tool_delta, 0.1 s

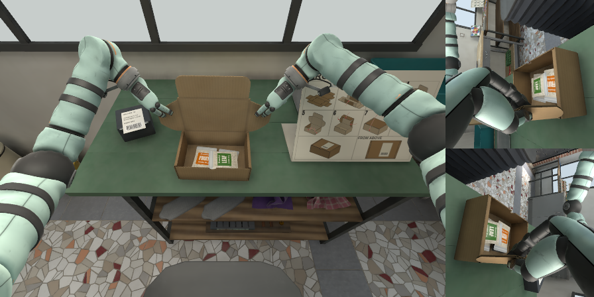R 121 386 436, -33 89 31, -68 0 -73, 0, tips 11 31 103, 17 39 104, 4 48 104. L -174 385 433, 33 89 32, -69 0 72, 0, tips 11 -31 103, 17 -38 103, 0 -47 105. Base. Head 0 47. Camera 1407, 0 79 62, 100 0 0

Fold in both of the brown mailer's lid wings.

R501503499505497507500t509535478i497475483m500489493 L502497499496498493500t508467480i498521486m504513492 B500500500 E499500
